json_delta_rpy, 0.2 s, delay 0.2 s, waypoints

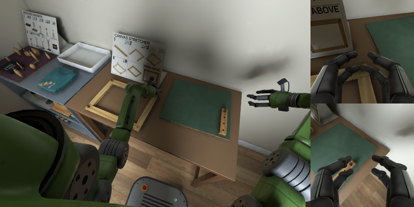R 667 -342 195, 54 46 -71, 65 -76 0, 46, tips 18 -31 147, 18 31 146, -18 31 146, -18 -31 146. L 670 196 63, 71 -25 -66, -34 -94 0, 22, tips 18 19 146, 18 -19 146, -18 -12 144, -18 13 144. Base. Head 18 54. Camera 104 21 726, 56 18 -81, 31 -95 0

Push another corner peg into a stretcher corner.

{"right": {"position": {"x": 0.2, "y": 0.1, "z": -0.3}, "thumb": {"thumb_x": 0.0, "thumb_y": -1.0, "thumb_z": 0.0}, "index": {"index_x": 0.0, "index_y": 0.3, "index_z": 0.2}, "middle": {"middle_x": 0.0, "middle_y": 0.3, "middle_z": 0.1}, "ring": {"ring_x": 0.0, "ring_y": -0.3, "ring_z": 0.1}}, "left": {"position": {"x": 0.2, "y": -0.6, "z": -3.9}, "rotation": {"roll": 0.0, "pitch": 0.3, "yaw": -0.3}, "thumb": {"thumb_x": 0.0, "thumb_y": -0.8, "thumb_z": 0.0}, "index": {"index_x": 0.0, "index_y": -0.3, "index_z": 0.1}, "middle": {"middle_x": 0.0, "middle_y": 14.5, "middle_z": -6.3}, "ring": {"ring_x": 0.0, "ring_y": -14.5, "ring_z": -6.3}}, "base": {"forward": 0.3, "left": -0.2, "turn_left": -0.1}, "head": {"pan": -0.1, "tilt": 0.0}}
